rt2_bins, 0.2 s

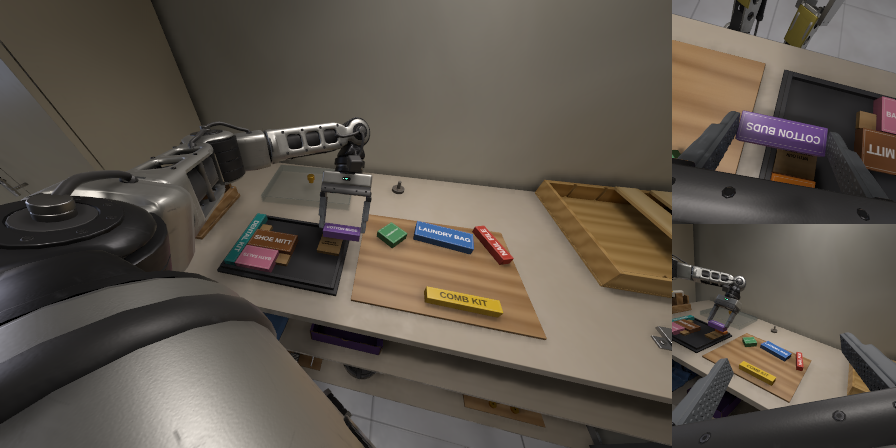R 283 -287 330, 60 80 -7, 74 -52 43, 110. L 394 297 104, -53 -32 -79, -51 86 -1, 87. Base. Head 42 44. Camera 101 55 474, 54 48 -69, 67 -74 0

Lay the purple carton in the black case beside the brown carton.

0 128 128 128 128 128 128 0 117 162 128 127 128 127 57 128 128 128 128 128
